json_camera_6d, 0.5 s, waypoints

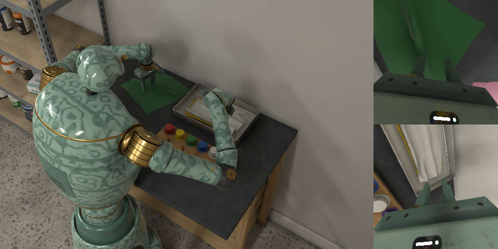R 175 -50 1739, 32 19 93, 46 -89 2, 30. L -184 -185 1988, 1 67 74, -73 51 -46, 45. Base. Camera 1413, 0 -66 -75
{"right": {"position": [0.175, -0.050, 1.739], "rotation": [-0.827, -0.424, 0.369, 0.464, -0.885, 0.023], "gripper": 0.030}, "left": {"position": [-0.184, -0.185, 1.988], "rotation": [0.683, 0.537, -0.495, -0.730, 0.509, -0.455], "gripper": 0.045}, "base": [0.000, 0.000, 0.000]}

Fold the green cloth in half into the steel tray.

{"right": {"position": [0.175, -0.050, 1.739], "rotation": [-0.827, -0.423, 0.370, 0.464, -0.885, 0.024], "gripper": 0.030}, "left": {"position": [-0.264, -0.218, 2.019], "rotation": [0.571, 0.605, -0.554, -0.821, 0.425, -0.382], "gripper": 0.014}, "base": [0.000, 0.000, 0.000]}
